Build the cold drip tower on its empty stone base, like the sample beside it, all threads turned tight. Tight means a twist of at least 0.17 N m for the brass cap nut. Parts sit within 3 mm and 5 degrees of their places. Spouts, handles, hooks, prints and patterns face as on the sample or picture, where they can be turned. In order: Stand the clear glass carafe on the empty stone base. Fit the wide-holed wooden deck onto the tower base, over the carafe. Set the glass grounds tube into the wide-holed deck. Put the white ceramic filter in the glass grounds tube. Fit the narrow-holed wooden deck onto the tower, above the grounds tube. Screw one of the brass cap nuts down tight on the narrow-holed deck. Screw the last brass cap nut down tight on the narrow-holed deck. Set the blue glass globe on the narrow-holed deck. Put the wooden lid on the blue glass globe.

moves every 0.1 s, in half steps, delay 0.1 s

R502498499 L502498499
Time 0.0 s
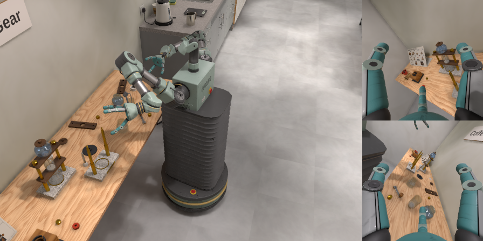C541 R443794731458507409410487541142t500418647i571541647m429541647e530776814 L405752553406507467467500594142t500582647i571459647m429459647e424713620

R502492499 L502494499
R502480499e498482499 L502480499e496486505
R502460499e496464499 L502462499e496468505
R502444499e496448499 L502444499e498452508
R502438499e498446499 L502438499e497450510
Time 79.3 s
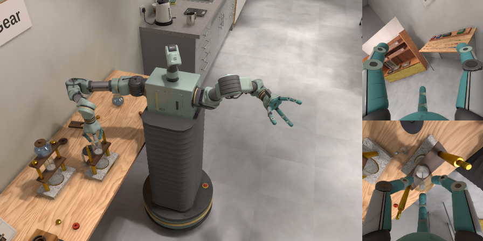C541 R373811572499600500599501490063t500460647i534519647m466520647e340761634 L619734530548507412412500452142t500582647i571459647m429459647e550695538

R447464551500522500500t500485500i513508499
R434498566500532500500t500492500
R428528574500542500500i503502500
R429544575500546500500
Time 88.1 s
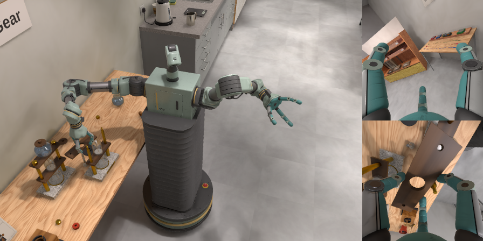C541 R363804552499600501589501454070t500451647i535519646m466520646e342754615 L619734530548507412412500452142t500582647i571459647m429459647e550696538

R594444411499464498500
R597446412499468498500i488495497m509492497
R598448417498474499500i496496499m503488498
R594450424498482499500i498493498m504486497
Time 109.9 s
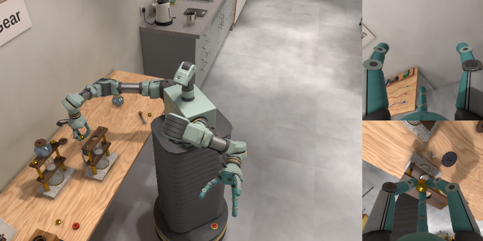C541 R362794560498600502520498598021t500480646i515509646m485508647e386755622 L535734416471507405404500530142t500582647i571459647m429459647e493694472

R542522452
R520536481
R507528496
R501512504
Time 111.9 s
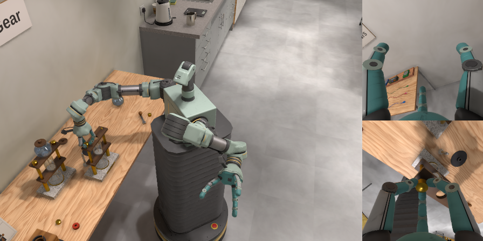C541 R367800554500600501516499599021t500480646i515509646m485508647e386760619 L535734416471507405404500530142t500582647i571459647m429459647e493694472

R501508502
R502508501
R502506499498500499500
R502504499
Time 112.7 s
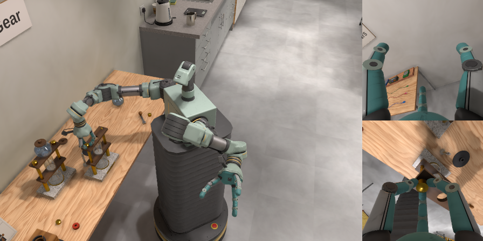C541 R366802554500600500516500599021t500481646i515509646m485509647e386762619 L535734417471507405404500530142t500582647i571459647m429459647e493694472

R502500501500548500500t500509496i489493495m512493494
R502500501500586500500t500508496m511493494
R502500501500612500500i489494495
R502500501500630500500t500507497i489495495m510492495
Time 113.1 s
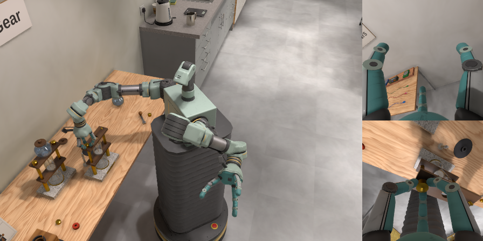C541 R367802554500600500556500583021t500481646i516509647m485510647e386758620 L535734417471507405404500530142t500582647i571459647m429459647e493694472

R502500501500634500500
R502500501500636500500m509493495
R500500500500636500500
R499500502500636500500
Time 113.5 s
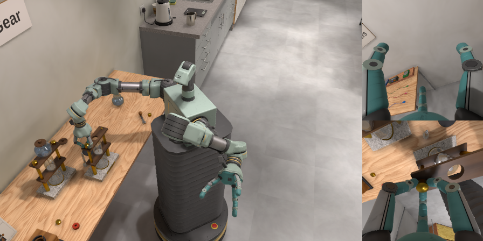C541 R367802554500600500599500516021t500481646i516509647m485509646e386750621 L535734417471507405404500530142t500582647i571459647m429459647e493694472

R501500502500634500500
R501500502499634502500
R501500502499634502500
R501500502500636500500
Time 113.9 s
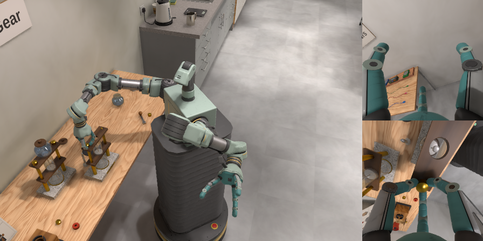C541 R367802553500600500579500439021t500481646i516509647m485509646e387743621 L535734416471507405404500530142t500582647i571459647m429459647e493694472

R499500502500636500500
R499500502500634500500t500507497i490496496m509493495
R501498502500634500500
R501500502500634500500
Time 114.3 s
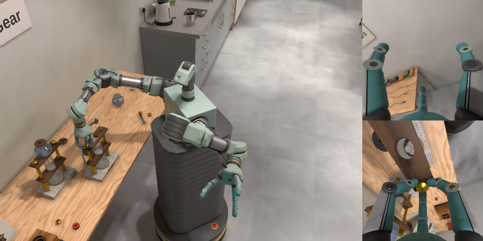C541 R367802553500600500508500400021t500481646i516509647m485509646e389736620 L535734416471507405404500530142t500582647i571459647m429459647e493694472

R501500502500634500500
R501500504500634500500
R501500504500634500500e512472487
R503500503500634500500e505488489
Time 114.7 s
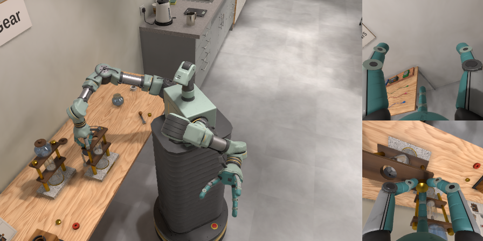C541 R366802553500600500432500426021t500481646i516509647m485509646e392729618 L535734416471507405404500530142t500582647i571459647m429459647e493694472

R503500503500634500500e502500494
R503500503500634500500e499502496
R503500503500634500500e499504496
R503498503500634500500e499504498
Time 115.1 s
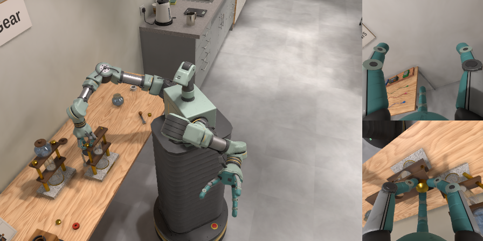C541 R366802553500600500400500500021t500481646i516509647m485509646e392728618 L535734416471507405404500530142t500582647i571459647m429459647e493695472

R503500503500634500500e499502496
R503500503500634500500e500500494
R504500501500630500500
R504500501500612500500
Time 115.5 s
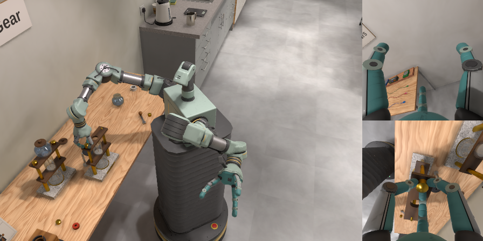C541 R366802554500600500431500573021t500481646i516509647m485509646e392727617 L535734416471507405404500530142t500582647i571459647m429459647e493694472

R504498501500586500500
R502498501498550499500
hold
hold
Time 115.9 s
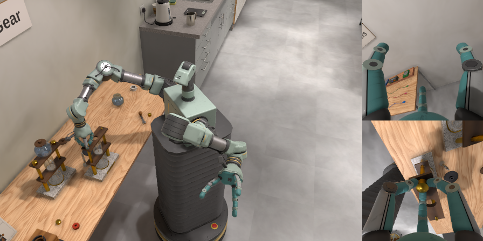C541 R366802554500600500465500594021t500481646i516510647m485509646e394723616 L535734416471507405404500530142t500582647i571459647m429459647e493695472

R504498501500500500500
hold
hold
R502498501500498500500t500505498i492496497m507494497
R504496501500494500500t500502499i497499499m502498499
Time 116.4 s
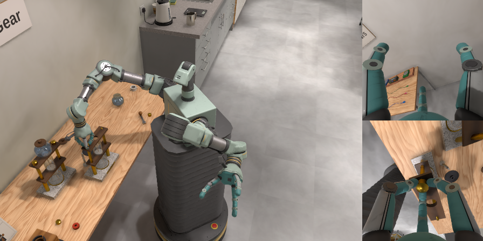C541 R366802554500600500465500594021t500481646i516510647m484509646e394723616 L535734416471507405404500530142t500582647i571459647m429459647e493695472

R504496501500488500500t500499500i501500500m499500500
R504496501500480500500t500498500i502501500m498501500
R502496501500464500500t500497500i503501500m497501500
R502496501500446500500t500496500i503501500m497502500
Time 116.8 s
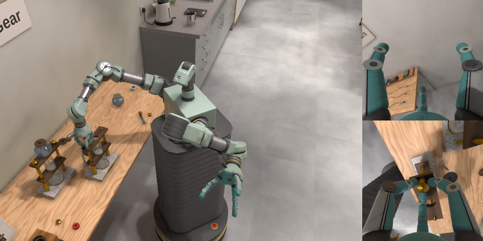C541 R367802553500600500454500589026t500479646i518511647m482510647e394724616 L535734416471507405404500530142t500582647i571459647m429459647e493695472

R501496502498418499500t500498500
R501498502498394499500t500498500i503502499m497502499
R501498504500376500500m498501500
R501498502500372500500t500499501i502501500m498501500
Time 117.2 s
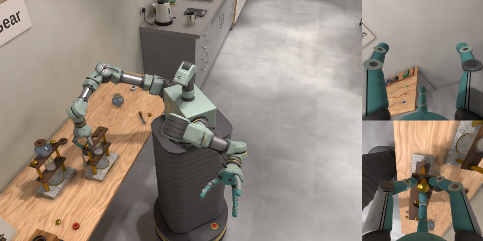C541 R367802553500600500413500549033t500476646i521513646m479512646e391730619 L535734416471507405404500530142t500582647i571459647m429459647e493695472

R501498502500370500500t500499501i501500500
R501498502500372500500
R501498502500370500500
R501498502500370500500
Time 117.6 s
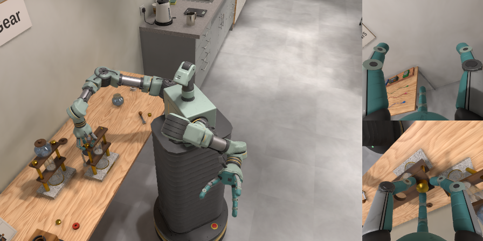C541 R367802553500600500404500472035t500475647i522513646m478513647e389737620 L535734416471507405404500530142t500582647i571459647m429459647e493695472

R501498502498370499500
R501498502498372499500
R501498502500372500500
R501498502499372502500
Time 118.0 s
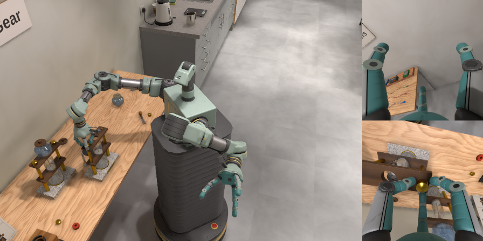C541 R367802553500600500453500412035t500475647i522513646m478513647e387745621 L535734416471507405404500530142t500582647i571459647m429459647e493695472

R501498502499370502500
R503498503500370500500
R503498503500370500500
R502496501500372500500
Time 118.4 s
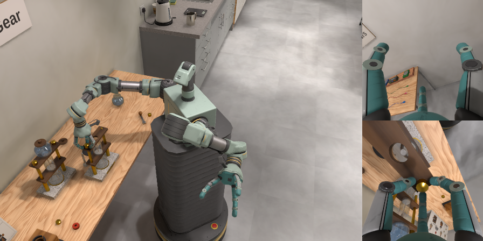C541 R367802553500600500530500405035t500475647i522513646m478513647e386751621 L535734416471507405404500530142t500582647i571459647m429459647e493695472

R502498501500372500500e498548487
R501498502500370500500
R503500503500370500500
R501496502499370502500
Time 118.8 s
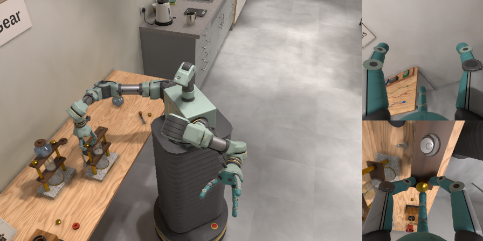C541 R367802553500600500589500455035t500475647i522513646m478513647e386759620 L535734416471508405404500530142t500582647i571459647m429459647e493695472

R502496501499372502500
R501498502500370500500e501528484
R501498502500372500500e501516490
R501498502500374500500t500505500i497498500m504498500e500506492
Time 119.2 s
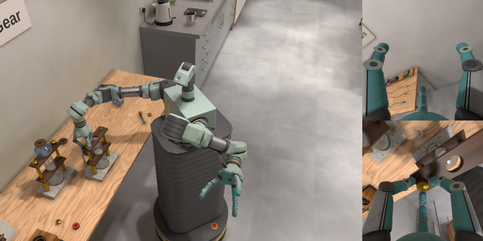C541 R367802553500600500595500532035t500475647i522513646m478513647e386764618 L535734416471507405404500530142t500582647i571459647m429459647e493695472

R501498502499394502500i496498500m504497500e501502498
R503498503500418500500t500506500i496498500m504497500
R501496502500452500500t500505500i496498500m504497500e501498498
Ri496498500m504498500
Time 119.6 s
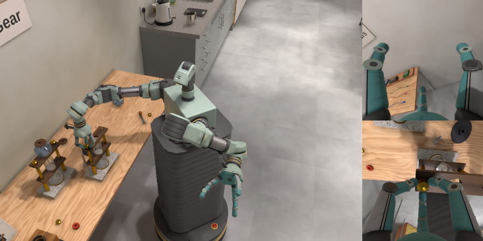C541 R367802553500600500564500577025t500481647i518511647m483510647e386764618 L535734416471507405404500530142t500582647i571459647m429459647e493694472

Rt500502499i499499499m501499499
Rt500505497i495496497m505497497
Rt500507497i493495496m508496496
R501498502500504500500t500506497
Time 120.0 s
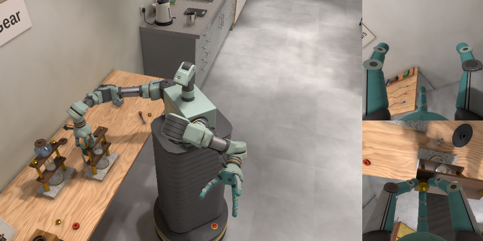C541 R367802553500600500562500578022t500482646i517511646m483509646e386764618 L535734416471507405404500530142t500582647i571459647m429459647e493695472

R501496502500522500500
R501496502499546502500t500505498
R501496502499582502500m506496497
R503496503500608500500
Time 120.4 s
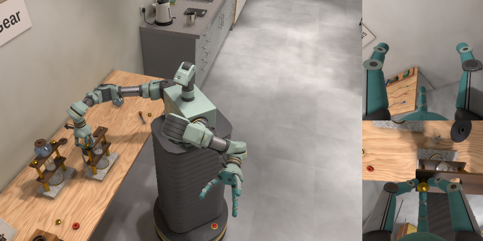C541 R367802553500600500579500561022t500482646i518510646m484510646e386761619 L535734416471507405404500530142t500582647i571459647m429459647e493695472

R501496502500626500500
R501496502500630500500
R503496503500632500500i493497497
R503496503500632500500t500507497i492496497m507496497
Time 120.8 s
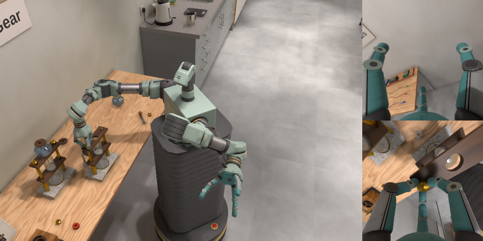C541 R366802553500600500599500487022t500482647i518509646m484509646e386753620 L535734416471507405404500530142t500582647i571459647m429459647e493695472

R503496503500632500500i491496496m508495496
R503496503500632500500t500508496i491496496
R503496503498632499500
R504496501498632499500
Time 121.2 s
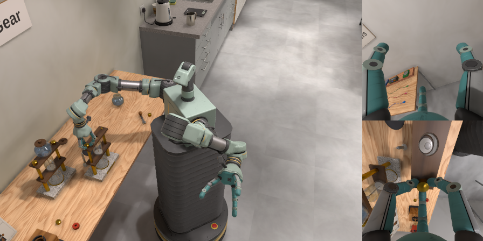C541 R366802553500600500559500419021t500482646i517510646m484509646e387746621 L535734416471507405404500530142t500582647i571459647m429459647e493695472

R504496501500630500500t500508497
R504496501500630500500
R504496501500630500500
R504496499500632500500
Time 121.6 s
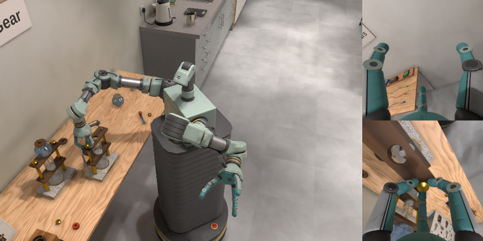C541 R366802554500600500483500401021t500482646i517510646m484509646e388738621 L535734417471507405404500530142t500582647i571459647m429459647e493695472

R504496499500632500500
R504496499500632500500
R504496499498632499500
R504496499500632500500
